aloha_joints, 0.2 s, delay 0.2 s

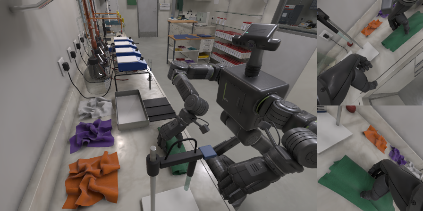R joints 109 -7 -94 80 -115 84 -92, 505 160 22, -1 0 -100, 100 3 -1, 46, tips 17 2 124, 21 64 126, 4 62 126, -12 60 122, -28 58 109. L joints 101 98 -71 125 90 -73 20, 383 395 83, 1 -1 -100, -99 16 -1, 44, tips 15 -17 124, 21 -77 126, 4 -77 126, -12 -77 122, -28 -80 109. Torso joints 207. Base. Camera 675 561 547, -23 -79 -57, -96 26 2
[1.771, 1.703, -1.240, 2.187, 1.579, -1.279, 0.355, 0.46, 0.015, -0.017, 0.124, 0.021, -0.077, 0.126, 0.004, -0.077, 0.126, -0.012, -0.077, 0.122, -0.028, -0.080, 0.109, 1.894, -0.129, -1.638, 1.392, -2.001, 1.470, -1.614, 0.48, 0.017, 0.002, 0.124, 0.021, 0.064, 0.126, 0.004, 0.062, 0.126, -0.012, 0.060, 0.122, -0.028, 0.058, 0.109, 0.207, 0.000, 0.000, 0.000]

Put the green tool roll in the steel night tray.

[1.769, 1.703, -1.243, 2.188, 1.577, -1.275, 0.355, 0.46, 0.015, -0.017, 0.124, 0.021, -0.076, 0.126, 0.004, -0.076, 0.126, -0.012, -0.076, 0.122, -0.028, -0.079, 0.109, 1.907, -0.124, -1.597, 1.391, -1.999, 1.503, -1.635, 0.33, 0.016, 0.029, 0.122, 0.021, 0.052, 0.122, 0.004, 0.055, 0.123, -0.012, 0.057, 0.121, -0.028, 0.058, 0.109, 0.208, 0.000, 0.000, 0.000]
